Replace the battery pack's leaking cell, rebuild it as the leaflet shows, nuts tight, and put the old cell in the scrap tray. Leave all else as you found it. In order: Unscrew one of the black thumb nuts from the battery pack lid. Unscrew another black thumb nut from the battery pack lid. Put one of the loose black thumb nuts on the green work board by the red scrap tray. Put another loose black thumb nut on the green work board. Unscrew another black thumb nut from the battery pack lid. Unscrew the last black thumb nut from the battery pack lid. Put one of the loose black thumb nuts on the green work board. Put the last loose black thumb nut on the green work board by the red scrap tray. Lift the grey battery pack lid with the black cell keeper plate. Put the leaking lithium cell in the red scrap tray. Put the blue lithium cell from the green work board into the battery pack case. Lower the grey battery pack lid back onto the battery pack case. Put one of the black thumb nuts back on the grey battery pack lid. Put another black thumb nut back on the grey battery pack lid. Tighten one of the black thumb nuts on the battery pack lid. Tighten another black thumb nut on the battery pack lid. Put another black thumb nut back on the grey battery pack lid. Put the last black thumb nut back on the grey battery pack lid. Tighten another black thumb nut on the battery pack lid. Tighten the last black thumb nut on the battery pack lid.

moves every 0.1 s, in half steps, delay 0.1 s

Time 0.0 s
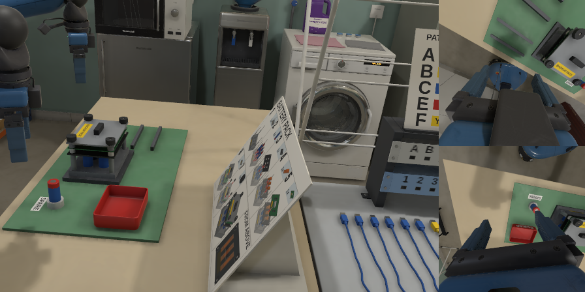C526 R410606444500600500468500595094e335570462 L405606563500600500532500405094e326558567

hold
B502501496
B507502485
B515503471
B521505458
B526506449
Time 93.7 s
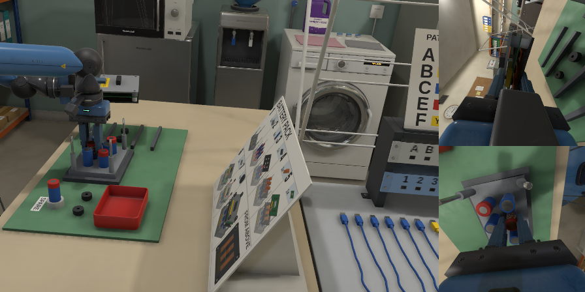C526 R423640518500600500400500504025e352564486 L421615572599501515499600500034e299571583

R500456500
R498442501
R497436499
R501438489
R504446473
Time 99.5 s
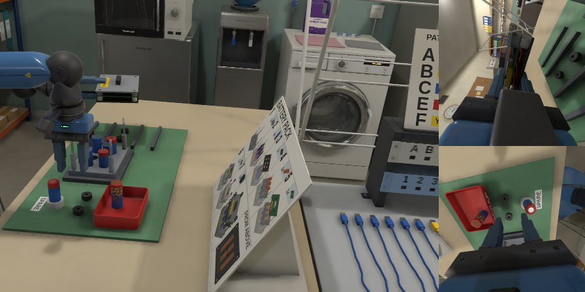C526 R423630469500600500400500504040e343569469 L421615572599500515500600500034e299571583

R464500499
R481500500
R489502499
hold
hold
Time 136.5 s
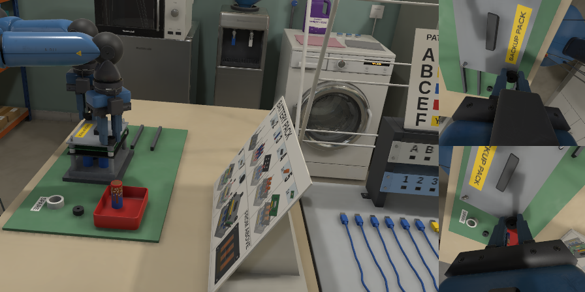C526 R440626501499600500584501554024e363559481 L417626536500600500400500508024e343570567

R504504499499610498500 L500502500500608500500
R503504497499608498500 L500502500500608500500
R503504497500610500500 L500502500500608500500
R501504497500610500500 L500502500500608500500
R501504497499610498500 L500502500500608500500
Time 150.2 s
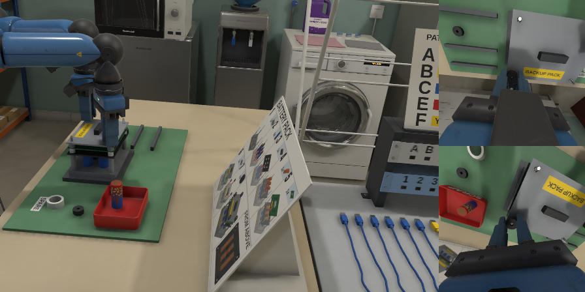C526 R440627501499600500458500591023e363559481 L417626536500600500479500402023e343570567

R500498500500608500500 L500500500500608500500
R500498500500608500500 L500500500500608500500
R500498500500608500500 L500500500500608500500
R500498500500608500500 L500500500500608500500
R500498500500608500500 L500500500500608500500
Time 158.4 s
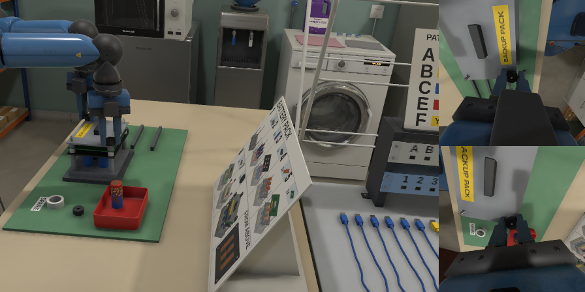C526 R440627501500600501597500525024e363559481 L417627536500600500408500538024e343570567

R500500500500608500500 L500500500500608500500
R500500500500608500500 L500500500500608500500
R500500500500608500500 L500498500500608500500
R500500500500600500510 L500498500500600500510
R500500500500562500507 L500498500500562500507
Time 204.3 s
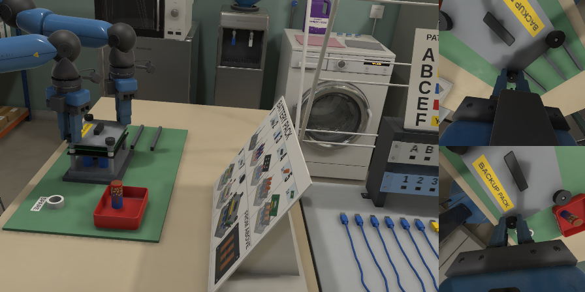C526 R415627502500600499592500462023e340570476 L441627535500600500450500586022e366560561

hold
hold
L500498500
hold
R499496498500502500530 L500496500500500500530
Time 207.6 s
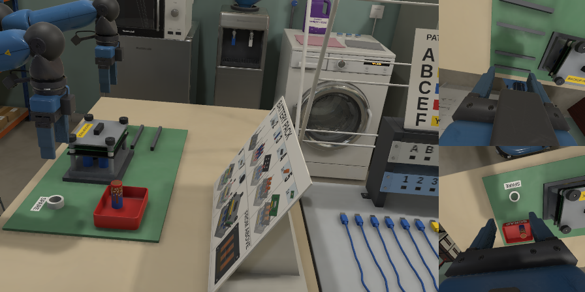C526 R419616465500600500503500600071e340570468 L423616572500600500497500400070e344571575

done
